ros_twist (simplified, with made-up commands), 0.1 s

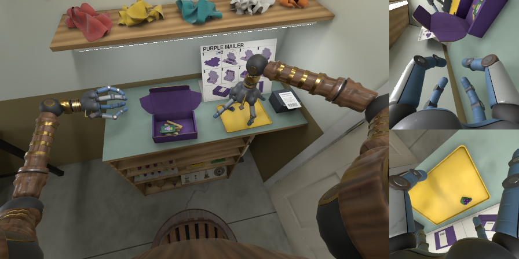R 655 -321 930, 5 0 -100, 96 27 4, 169, tips 0 -94 179, 146 0 158, 0 94 179, -144 0 159. L 733 274 988, 30 -90 -32, -88 -13 -46, 58, tips 0 39 179, 39 0 179, 0 -38 179, -39 0 179. Base. Head -7 57. Camera 106 -9 1643, 53 -7 -84, -13 -99 0

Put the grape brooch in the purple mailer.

right_twist: {linear: {x: 0.010, y: 0.002, z: -0.005}, angular: {x: 0.00, y: 0.01, z: -0.07}}
right_gripper: {position: 0.155}
right_thumb: {thumb_x: 0.000, thumb_y: 0.029, thumb_z: 0.000}
right_index: {index_x: 0.000, index_y: 0.000, index_z: 0.000}
right_middle: {middle_x: 0.000, middle_y: -0.041, middle_z: -0.002}
right_ring: {ring_x: 0.000, ring_y: 0.000, ring_z: 0.000}
left_twist: {linear: {x: 0.000, y: 0.000, z: 0.000}, angular: {x: 0.00, y: 0.00, z: 0.00}}
left_gripper: {position: 0.058}
left_thumb: {thumb_x: 0.000, thumb_y: 0.000, thumb_z: 0.000}
left_index: {index_x: 0.000, index_y: 0.000, index_z: 0.000}
left_middle: {middle_x: 0.000, middle_y: 0.000, middle_z: 0.000}
left_ring: {ring_x: 0.000, ring_y: 0.000, ring_z: 0.000}
cmd_vel: {linear: {x: 0.000, y: 0.000}, angular: {z: 0.00}}
head: {pan: 0.00, tilt: 0.00}
